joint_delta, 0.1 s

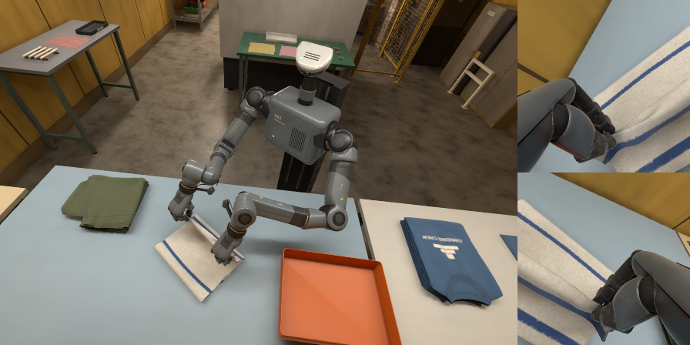R joints 36 14 -24 95 12 -94 34, 633 -102 116, -12 -1 -99, 99 1 -12, 0, tips 16 34 124, 24 50 125, 6 51 125, -13 47 121. L joints 43 35 -39 100 32 -88 50, 633 119 117, -13 0 -99, -99 -1 13, 0, tips 17 -33 124, 24 -49 125, 6 -50 125, -13 -47 121. Torso joints 631. Base. Camera 865 397 959, -55 -40 -74, -65 75 8

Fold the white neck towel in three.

R529506490433521541502499t506542478i498476488m500487493r499500500 L523482488432503534482500t506459479i498524487m500512493r500500500 B500500500
